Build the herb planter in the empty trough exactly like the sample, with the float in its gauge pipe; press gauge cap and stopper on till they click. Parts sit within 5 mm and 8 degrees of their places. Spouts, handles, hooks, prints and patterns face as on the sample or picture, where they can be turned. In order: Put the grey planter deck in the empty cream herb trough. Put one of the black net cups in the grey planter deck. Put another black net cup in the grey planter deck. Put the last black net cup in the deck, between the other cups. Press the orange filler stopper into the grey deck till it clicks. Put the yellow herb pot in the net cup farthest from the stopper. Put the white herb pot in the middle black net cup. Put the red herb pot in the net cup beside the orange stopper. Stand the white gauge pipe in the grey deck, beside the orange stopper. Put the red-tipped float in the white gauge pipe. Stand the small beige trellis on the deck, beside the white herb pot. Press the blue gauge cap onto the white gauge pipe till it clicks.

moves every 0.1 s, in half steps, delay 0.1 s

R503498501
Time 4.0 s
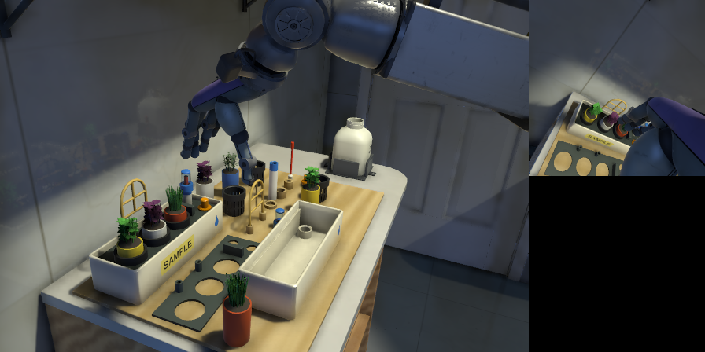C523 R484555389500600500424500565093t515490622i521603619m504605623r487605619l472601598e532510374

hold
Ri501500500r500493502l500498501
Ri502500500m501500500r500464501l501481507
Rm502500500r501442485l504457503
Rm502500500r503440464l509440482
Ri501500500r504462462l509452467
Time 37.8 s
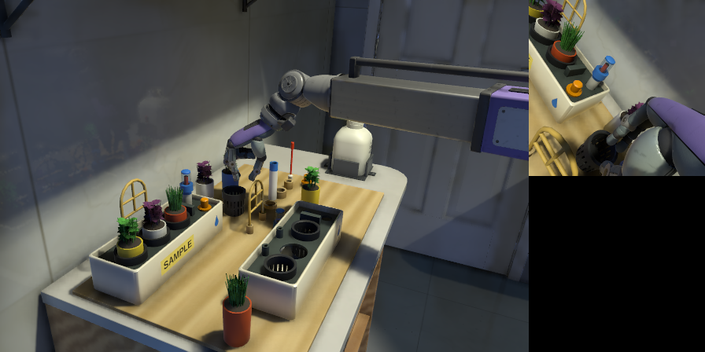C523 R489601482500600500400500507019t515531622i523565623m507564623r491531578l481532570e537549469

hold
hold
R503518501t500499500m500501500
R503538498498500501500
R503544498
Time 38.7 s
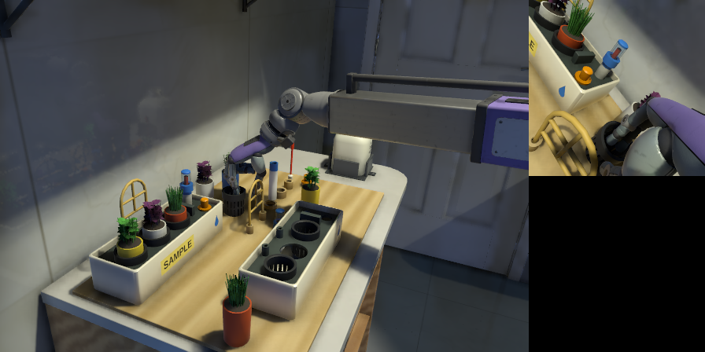C523 R489611482500600500400500507020t515530622i523565623m507565623r491531578l481532570e537558469

R502500499
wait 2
Rt500504500i500498500m500497500
Rt500506500i500497500m500496500
Ri500496500m500496501
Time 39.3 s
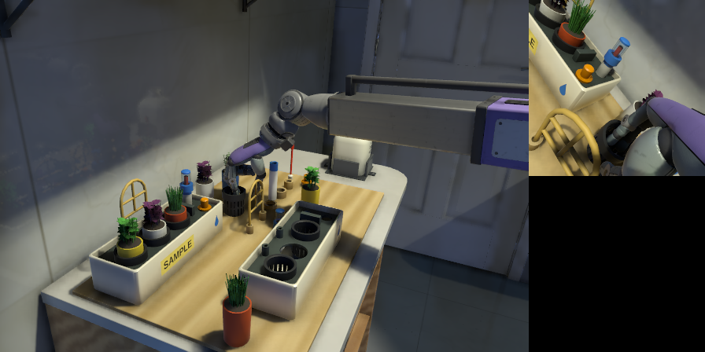C523 R489611482500600500400500507017t515531622i523564623m507564623r491531578l481532570e537558469

Rt500505499i500496499m500496500
Rt500504500i500496499m500495500
Rt500504500m500494500
Rt500504500i501500500m500495500
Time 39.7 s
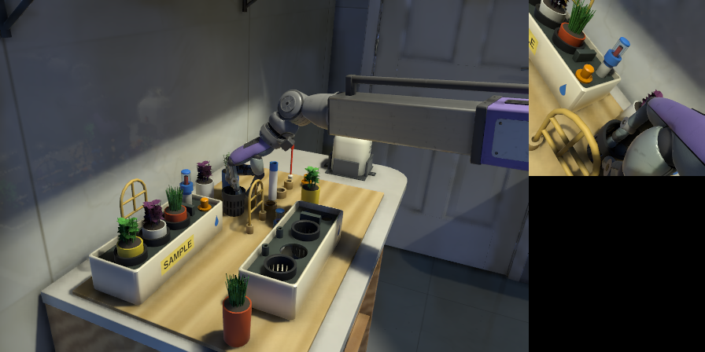C523 R489611482500600500400500507007t515537622i523559622m507559623r491531578l481532570e537558469

Rt500499500m499500500
Rt500503499i500504501m499498499r500500499
Rt501509496i499501500m499495497r500499497l501500499
Rt501514495i499497499m500493497r500499496l502499496
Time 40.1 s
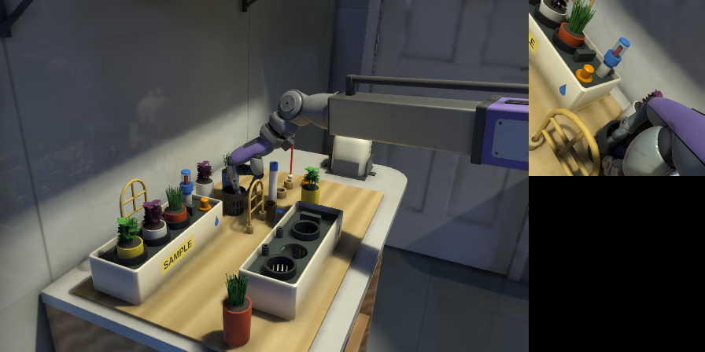C523 R489611482500600500400500507006t515537622i524560622m506557623r491531578l481532570e537558469

Ri499494498m500493497r500499496
R503488501r500499496l502499496
R503470501m499493497r500499496l502500496
R503444498r500499496l501500496
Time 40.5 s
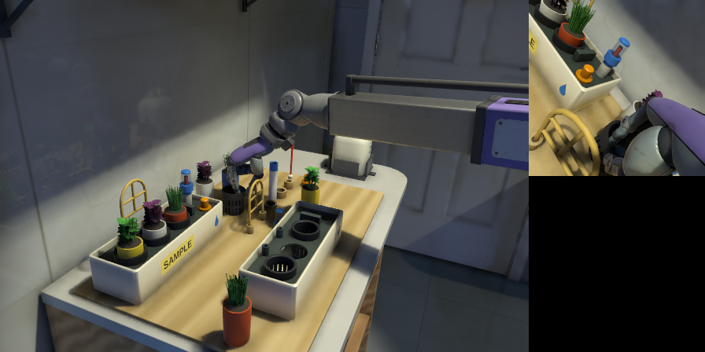C523 R489610482500600500400500507003t516540622i523560622m507556623r492530574l483531566e537558469

R503418498r500499496l501499496
R506402494500504500500r500499496l500499496
R508394486500510500500t500511495r500499496
R516406465500520500500r500499496l500500498
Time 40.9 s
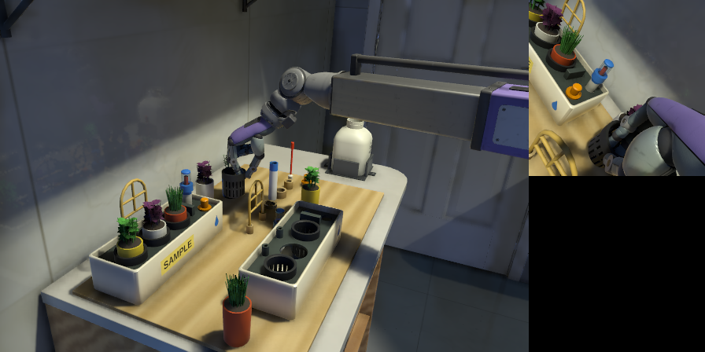C523 R489596482500600500400500507003t516540622i523560622m506556623r492529570l483530560e537545468

R526424438500534500500r500500496l501501498
R537450417500544500500
R540468408500548500500
R541484405500550500500t500510496r500500497
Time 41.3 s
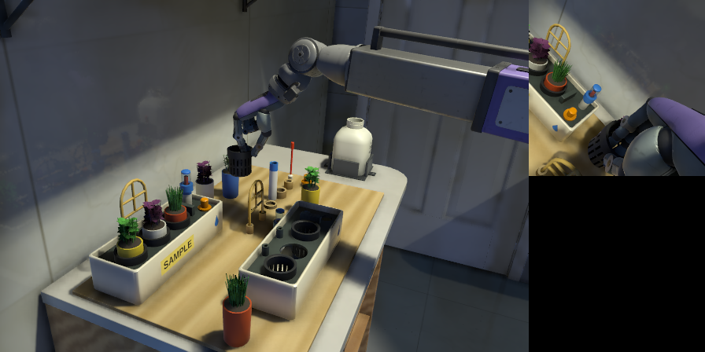C523 R495580469500600500405500532003t515540621i523560622m506556623r492529566l484531557e544531446

R541492405500550500500
R541496405500550500500
R543498404500550500500
R542500403500552500500
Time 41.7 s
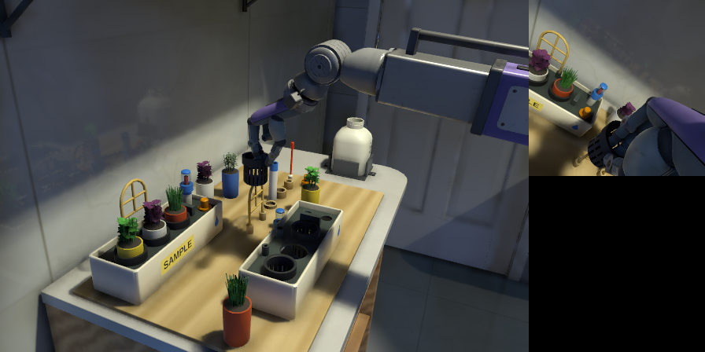C523 R503579450500600500422499562003t515540621i523560622m506556623r492528565l484531557e550531421

R542500403499552498500
R542504403497550499500
R541512405497550499500
R540528411499548498500
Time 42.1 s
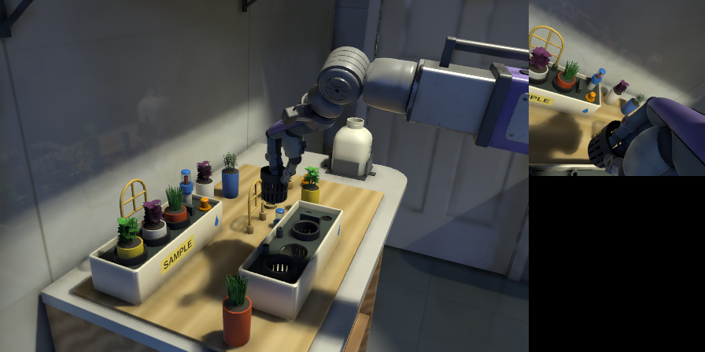C523 R510579433499600500444499583003t515540621i523560622m506556623r492528565l484531556e553532404

R534544421499540498500
R526552442499528498500
R515554467499516498500
R506540487
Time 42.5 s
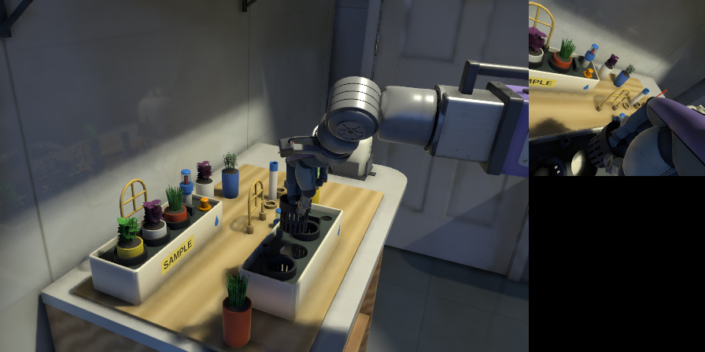C523 R517588416499600501471499596003t515540621i523560622m506556623r492528565l484531556e554540386

hold
hold
hold
R499512498505500497500
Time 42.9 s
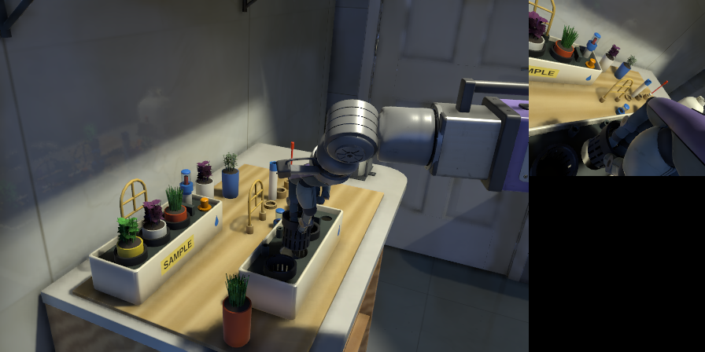C523 R517592415500600501472499596003t515540621i523560622m506556623r492528565l484531556e553542386

R496526498509500495500
R496540498509500495500
R499546498
R502548499
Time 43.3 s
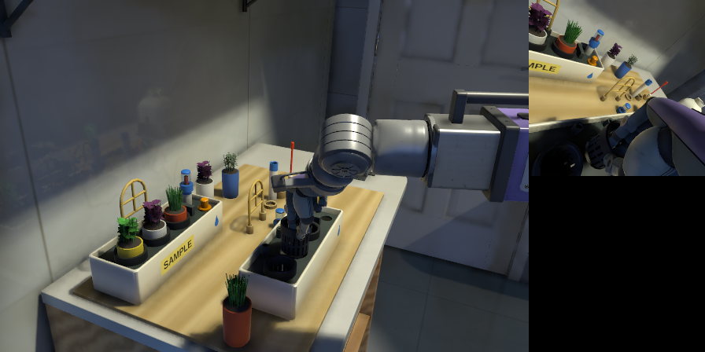C523 R516597415503600505472496596003t515540621i523560622m506556623r492528565l484531556e551547384

R503542501
R501530502
R501518502
R503508501
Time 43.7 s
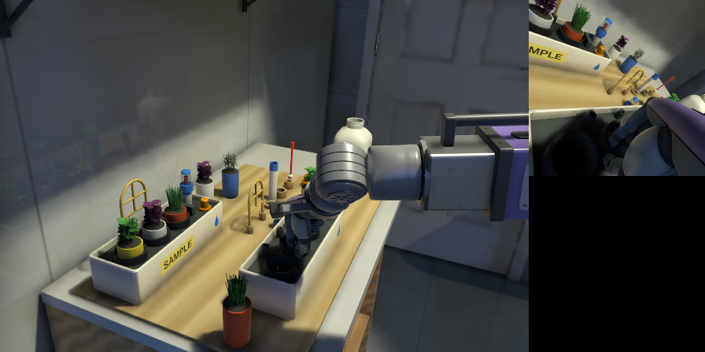C523 R516606415503600505472496596003t515540621i523560622m506556623r492528565l484531556e551554383

R503502501
Rt499509497i499495499
hold
hold
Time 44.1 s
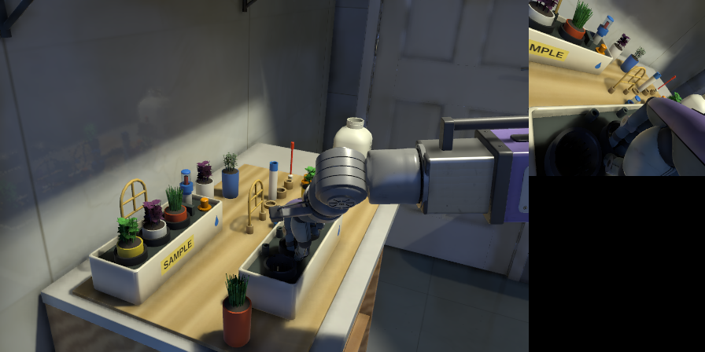C523 R516607415503600505472496596003t515540621i523560622m506556623r492528565l484531556e551555383

Rt500504498i500497499m500496498r500500499
R503498501t500500499i501500500m501500500r500500499l500500499
Rt500499500i500501500m500501500r499500500l499500500
Rr499500500l500500501
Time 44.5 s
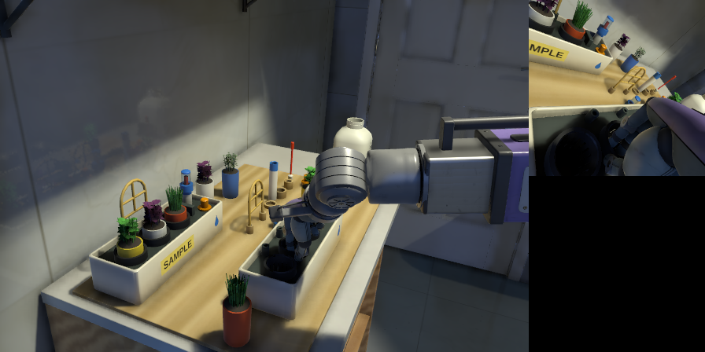C523 R516607415503600505472496596005t515539621i524560622m507557623r492528565l483531556e551555384

Rt500499500i500502500m499501500r501500500l501500501
Ri500502500m500501500r501500500l501500500
Rt500497500i500503500m500503500
R503494501t500497500
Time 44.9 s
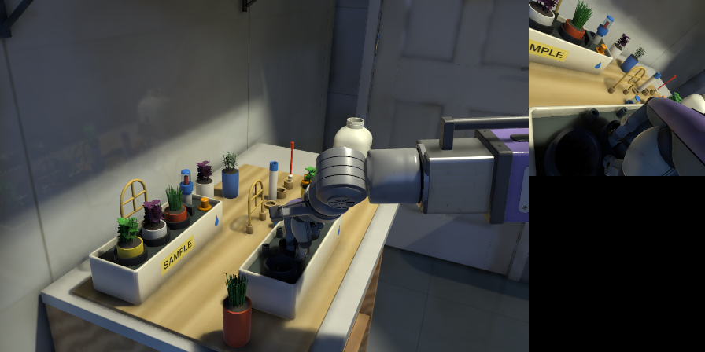C523 R516607415503600505472496596007t515538621i523562622m506558623r493528565l484531556e551555383

R503486501t500498500i500501500
R501480502t500497500m500502499r499500503l500499504
R501476502i500501500m500502499r499501506l499500509
R500476500t500497501i500501501m500502500l499500507
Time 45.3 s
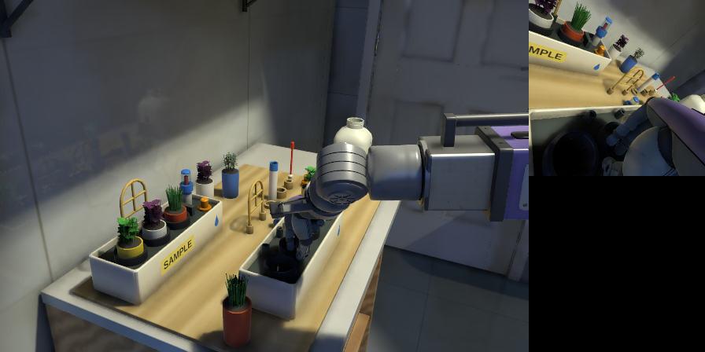C523 R516604415503600505472496596013t515534621i523564622m506562623r492528567l483530558e551552384

R502484499l499502509
Rt500499500i500499500r500501503
Ri500498500r500501503l500501506
Rr500501503
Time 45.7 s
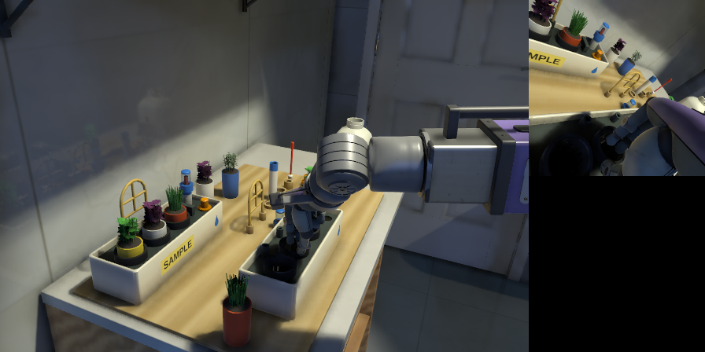C523 R516602415503600505472496596017t515532622i523565623m506563623r492530573l482531567e551550383

Rr499501503l500501502
R502488503t500496500i500503500m500504500l500501502
R503470505t500495500i500505500m500505500
R505450520
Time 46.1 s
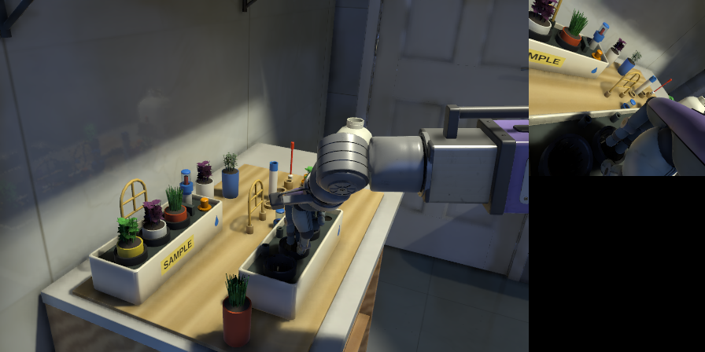C523 R516601415503600505472496596017t515532622i523564623m506564623r491531577l481532570e551550383

R507434543
R509436569499500503500
R514452592
R516472607498500501500
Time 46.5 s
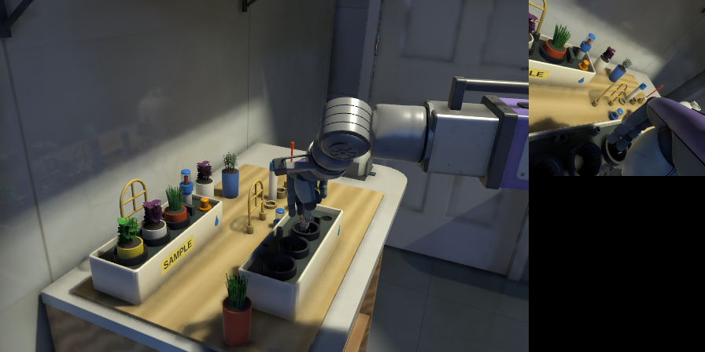C523 R517590422502600505472496596025t515528622i523568623m506568623r491531578l481532571e552541390

R516484612
R516492612
R516496612501500502500
R517498614499500503500
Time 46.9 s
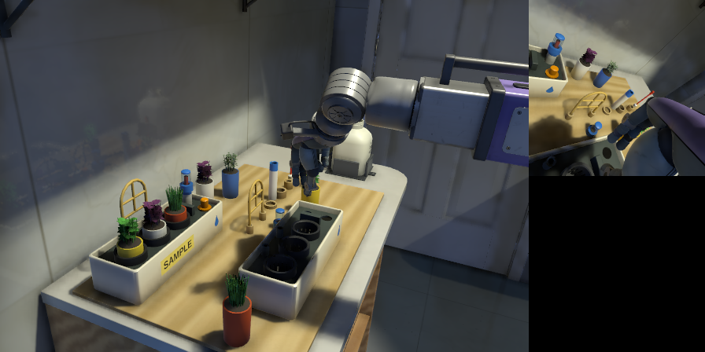C523 R520586447502600504472497596026t515528622i523568623m506568623r491531578l481532571e554537413

R517500614
R517500614
R515498615500500500500
R517498614498500501500
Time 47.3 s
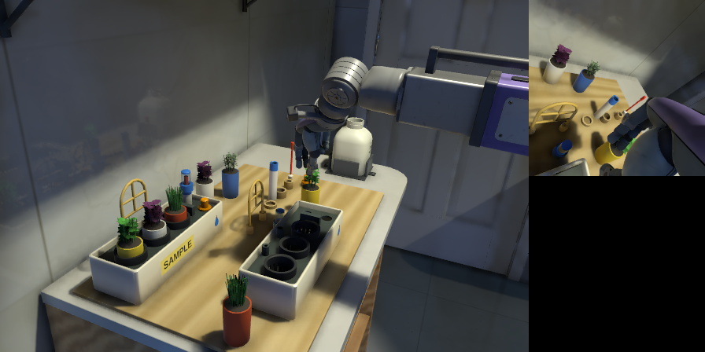C523 R522586467501600503472498596026t515528622i523568623m506568623r491531578l481532571e555537427

R516498612
R516498612
R516498612
R516500612498500501500
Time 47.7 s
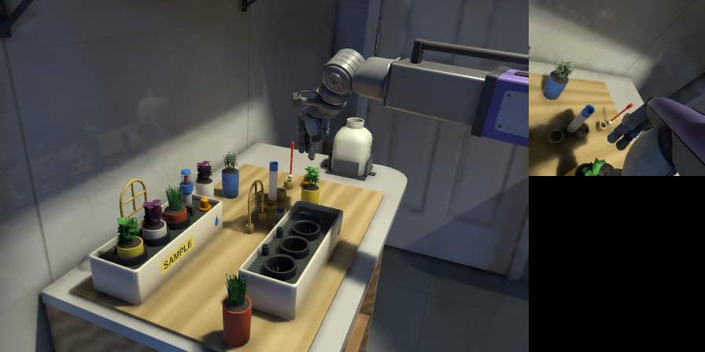C523 R525586489501600501472499596026t515528622i523568623m506568623r491531578l481532571e556537448

R515504610
R516514607
R515530603
R512552582
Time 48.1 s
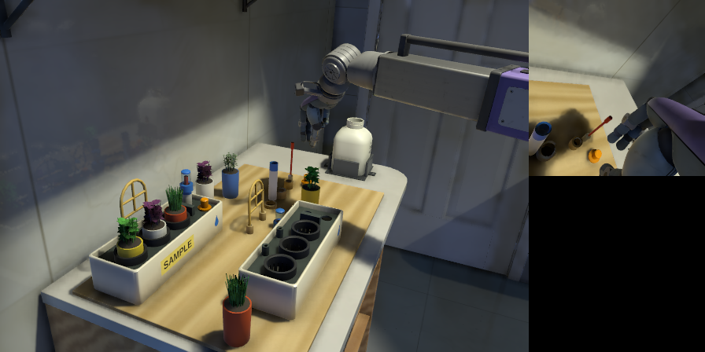C523 R528588514501600500471500596026t515528622i523568623m506568623r491531578l481532571e558539473

R508574549
R504582519501502502500
R502568503
R502542499
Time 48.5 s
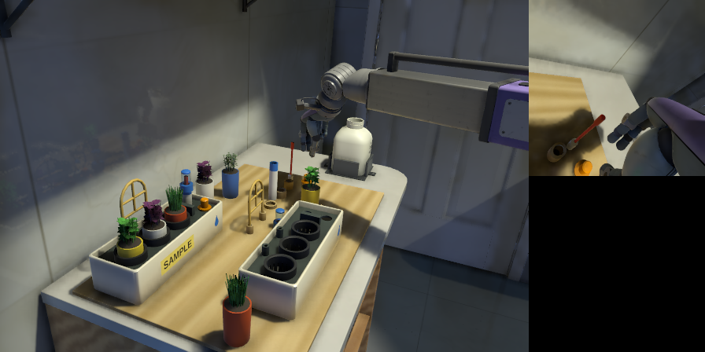C523 R529603523500600500472500596026t515528622i523568623m506568623r491531578l481532571e558552479

R503518498
hold
hold
hold
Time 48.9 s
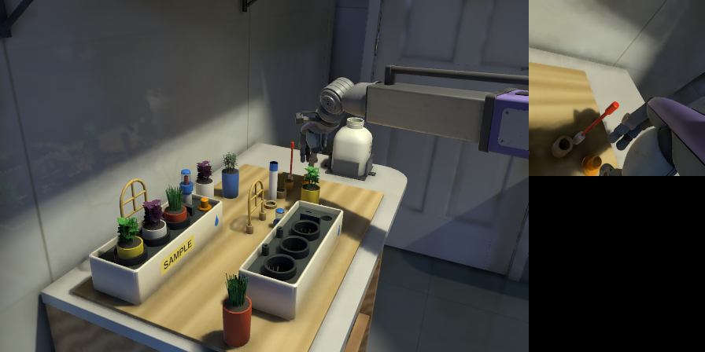C523 R529607523500600500472500596026t515528622i523568623m506568623r491531578l481532571e558554479

hold
hold
R501498497
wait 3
R502518499
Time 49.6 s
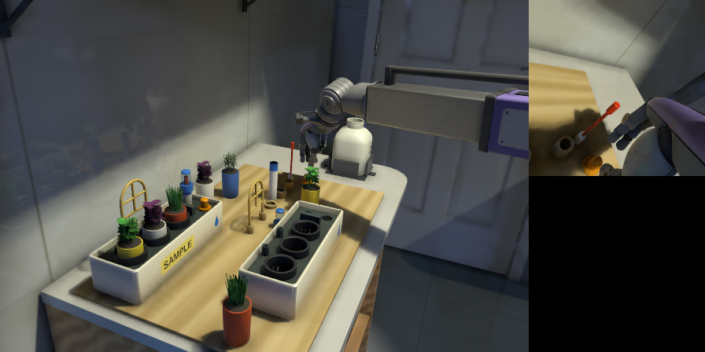C523 R529607523500600500472500596026t515528622i523568623m506568623r491531578l481532571e558554479

R501538497
R501546497
R502538499
R503528501
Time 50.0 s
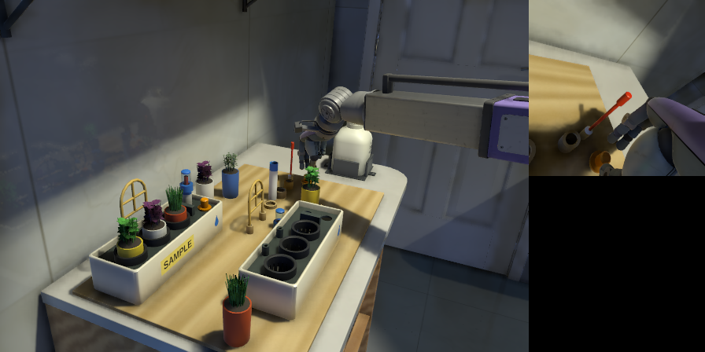C523 R529613523500600500472500596026t515528622i523568623m506568623r491531578l481532571e558560479

R503518501
R502506499
hold
hold
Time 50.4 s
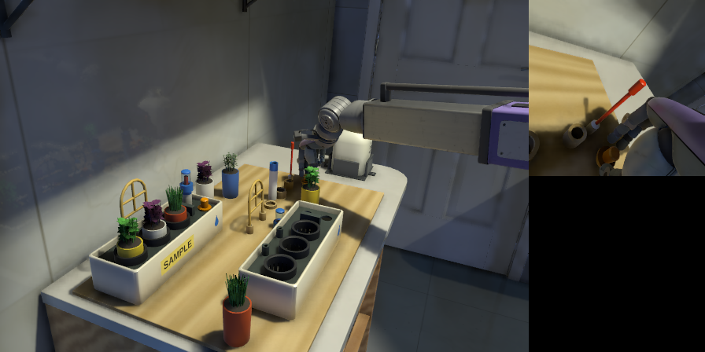C523 R529617523500600500472500596026t515528622i523568623m506568623r491531578l481532571e558564479

hold
Rt500503500i500497500m500496500
Rt500505500i500495500m500494500
Rm500494500
Rt500504500i500494499m500494499
Rt500503500i500495499m500494500
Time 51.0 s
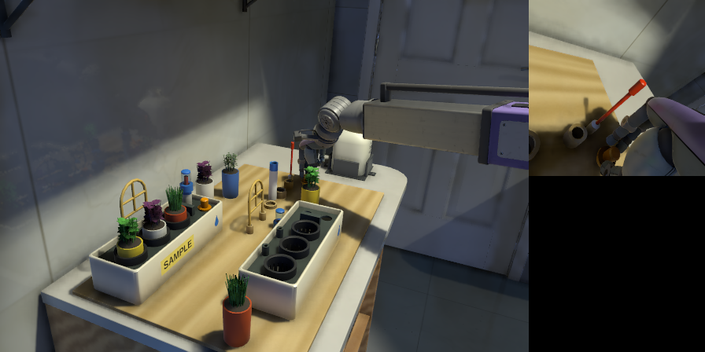C523 R529617523500600500472500596017t515532622i523564623m506563623r491531578l481532571e557563479

Rt500503500m500495500
Rt500499500m500501500
Rm500501499
hold
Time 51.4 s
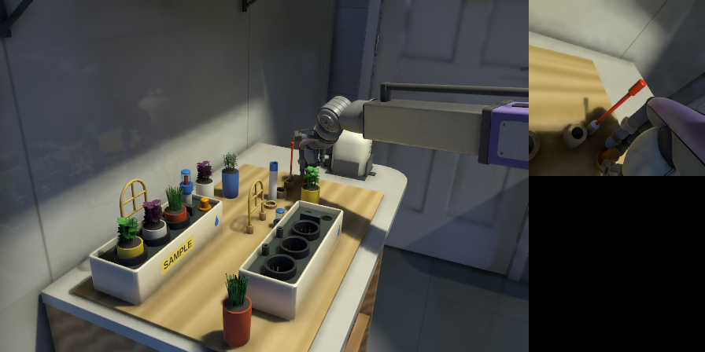C523 R529617523500600500472500596013t515532622i523560622m507560623r491531578l481532571e557563479

hold
Ri500502500
Rt501509498i500501500m499496499r500500499l501500499
Rt502516494i499496499m499492497r500499496l502499496
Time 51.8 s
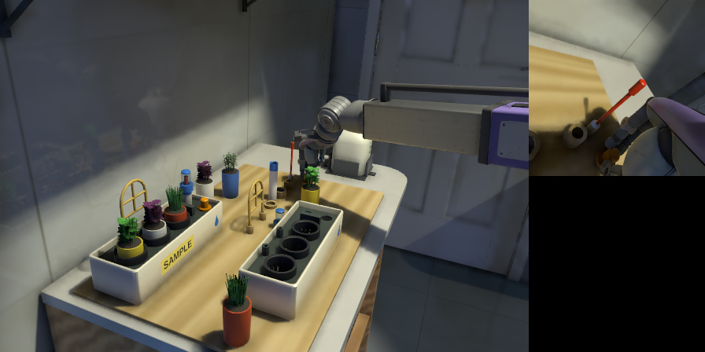C523 R529617523500600500472500596013t515532622i523560622m507560623r491531578l481532571e557563479

Rt502521491i499492498m499490495
R502488499t502518493m500489495r500499496l502500496
R502468499t501516494i499491498r500499496l502500496
R502438496500498500500r500499496l502500496
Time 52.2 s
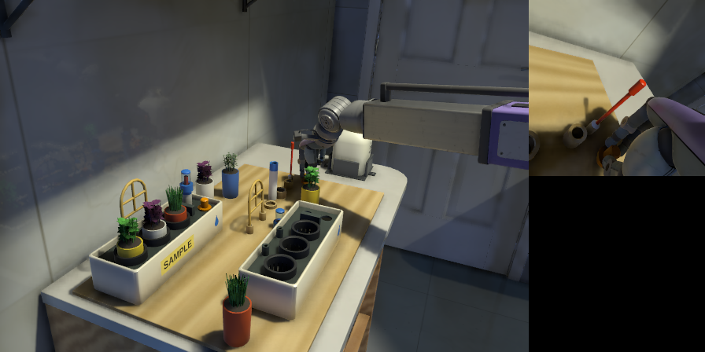C523 R529616523500600500472500596008t516537621i524560622m506559622r491530574l483531566e558562479

R502410492r500499496l501499496
R503396482500496500500r500499496l501499496
R504392465500494500500t500511496i499496499m499493497r500499496l500500496
R506398445500492500500r500499496
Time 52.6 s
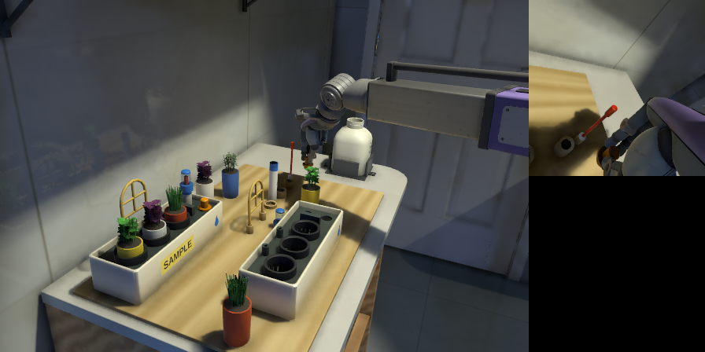C523 R529602521500600500471500596008t516536621i524559622m507559622r492529570l483530561e558550477

R507416423500494500500t500514495i499495499m499492497r500500496l500500498
R508440404500494500500t500516493i499494498m499491496r500500496
R508464390500492500500t501518493i498493498m500490496l501500499
R511484386498492501500m500490495r500500497
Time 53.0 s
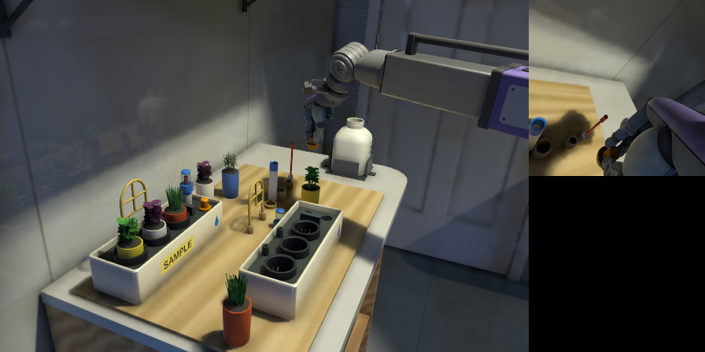C523 R530585507500600501467499594008t515536621i524559622m506559623r492529566l483531557e561536464

R509494383498492501500t501518493i498491498m500489495
R509498380497494499500
R510502382499494498500
R509508383499492498500
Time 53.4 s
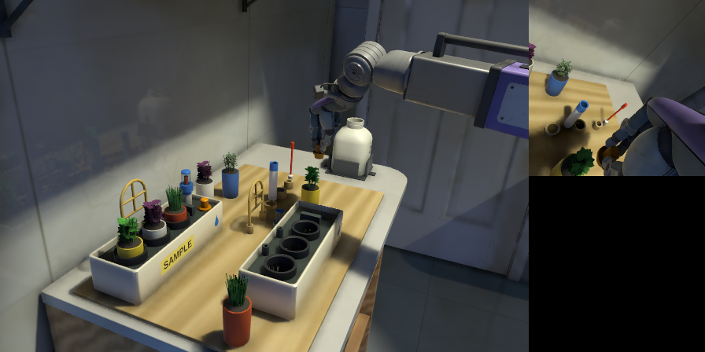C523 R532582481500600501461499592008t515536621i523559622m507559623r492528565l483531556e567534438

R509518383498492501500
R509534394498494501500
R509556410498494501500
R505566439
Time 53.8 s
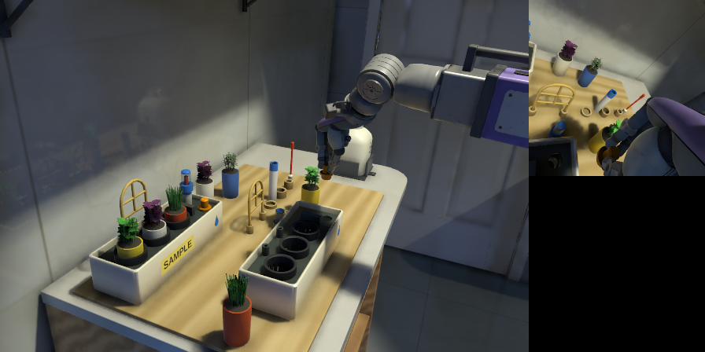C523 R533587459499600501457499590008t515536621i523559622m507559623r492528565l483531556e571540420

R504564465t500516494i499494498m499490496
R502544487t500518493i499493498
Rt500516494i499494498
Rt500513495i499495498m499492496
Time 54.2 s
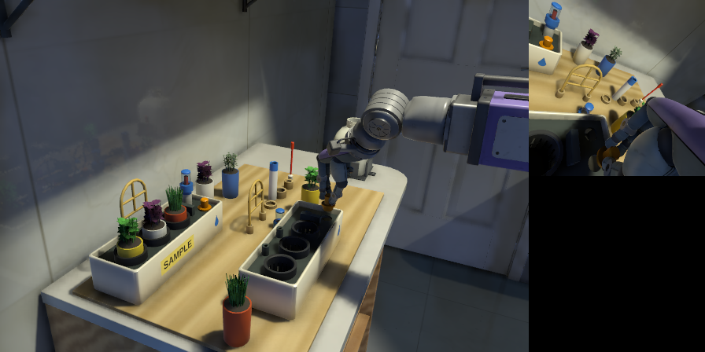C523 R534599452499600500456499590008t515536621i523559622m506559623r492528565l483531556e572547417

hold
hold
Ri499494499
hold
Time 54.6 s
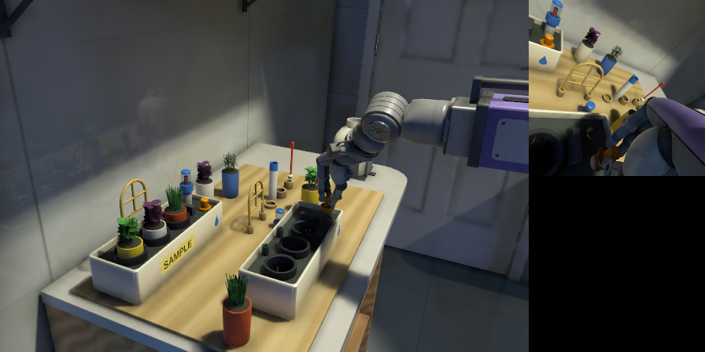C523 R534599452499600500456500590008t515536621i523560622m505559623r492528565l483531556e572547417

R503500501t500513495i499493498m500491496
R502500503t500514495
hold
hold
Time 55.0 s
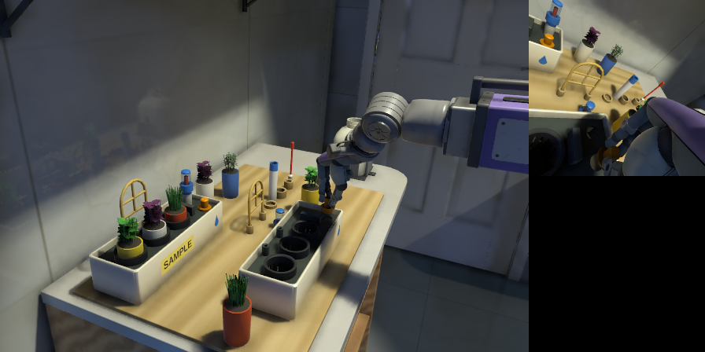C523 R534599452499600500456500590008t515536622i523559622m506559623r492528565l483531556e572547417

hold
R502510499
R503522498497500499500
R503524501
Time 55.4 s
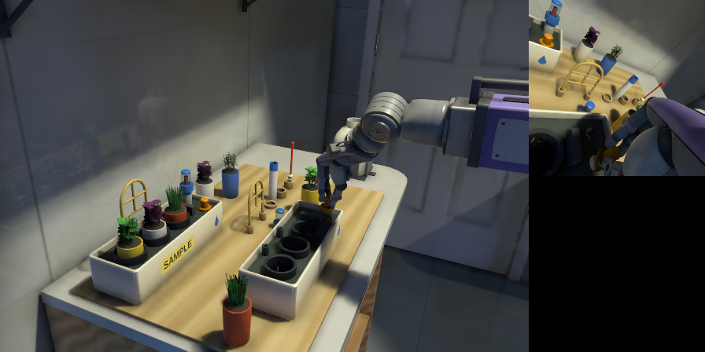C523 R534599452499600500456500590008t515536622i523559622m506559623r492528565l483531556e572548417

R503516501
R501508502
R502506499
hold
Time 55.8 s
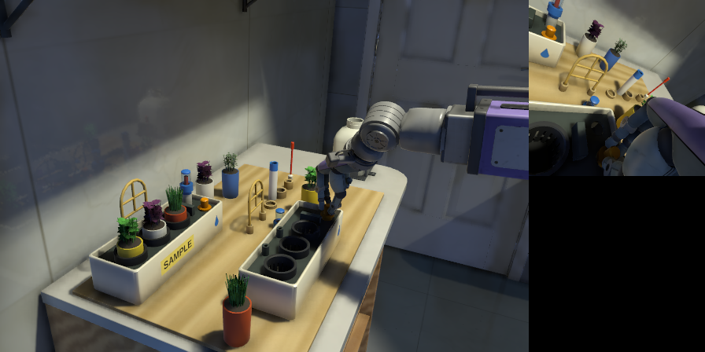C523 R534603452500600499456501590008t515536622i523559622m506559623r492528565l483531556e572551418

hold
hold
R503504501t499514494
R501510502
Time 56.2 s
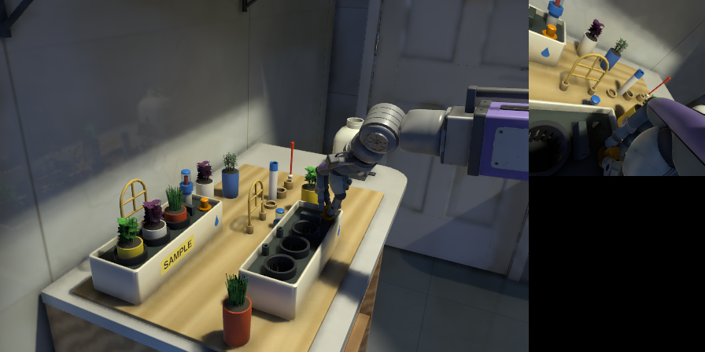C523 R534604452500600499456501590008t515536622i523559622m506559623r492528565l483531556e572551417

R501514502
R503514501
R503516501t500517494i499493499m500490496
R501518502t500518493i499492498
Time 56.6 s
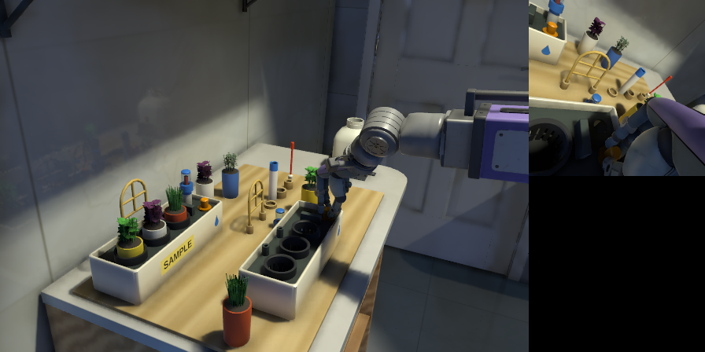C523 R534606452499600499456501590008t515536621i523559622m506558622r492528565l483531556e571553418

R501518502
Rt503519492
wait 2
R501504502t501510497i499496499m500495498r500500499
R501496502t499500500i500499500m499500500r500500501
